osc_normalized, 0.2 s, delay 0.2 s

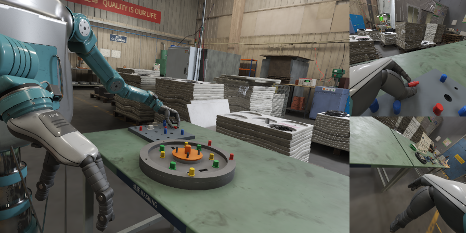R 473 -207 137, 0 0 -100, 100 0 0, 96, tips 15 -12 123, 21 106 124, 4 106 125. L 321 690 31, 50 -50 -71, -71 -71 0, 10, tips 17 -29 124, 15 -64 126, 6 -43 74. Base. Camera 693 -434 342, -31 93 -21, 94 34 9

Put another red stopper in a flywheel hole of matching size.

[0.000, 0.000, 0.000, 0.000, 0.000, 0.000, -1.00, 0.000, 0.000, 0.000, 0.000, 0.000, 0.000, 0.000, 0.000, 0.000, 0.000, 0.000, 0.000, 0.000, 0.000, 0.000, 0.99, -0.005, -0.027, -0.001, -0.006, -0.014, -0.004, 0.000, 0.000, 0.000, 0.000, 0.000, 0.000]
